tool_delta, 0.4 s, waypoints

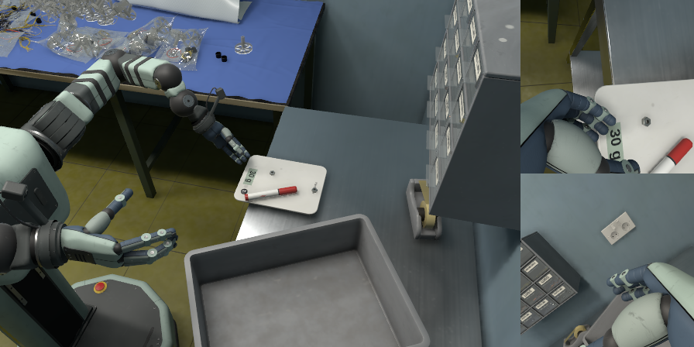R -184 480 374, 68 7 73, 72 13 -68, 81, tips 13 -10 103, 18 89 104, 3 90 105, -11 90 102. L -82 788 808, 67 32 -67, -15 -82 -55, 42, tips 13 -12 105, 18 -66 105, 3 -66 105, -11 -67 102. Camera 863, -3 73 68, 100 5 0

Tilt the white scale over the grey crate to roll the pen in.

R500500500500500500500 L471477487486536464501t500500500i500500500m500500500r500500500
